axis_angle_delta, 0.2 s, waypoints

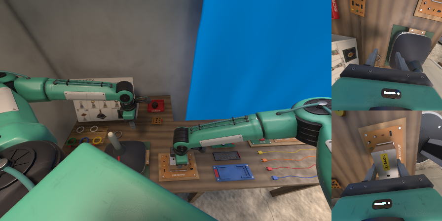R 379 97 89, 0 0 -100, -86 -51 0, 56. L 414 382 189, 0 1 -100, -86 -51 -1, 52. Base. Camera 126 40 727, 61 31 -73, 46 -89 0

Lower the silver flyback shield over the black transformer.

right position: 0.0 -0.1 -0.2; gripper: 4.6
base: 0.0 0.0 0.0
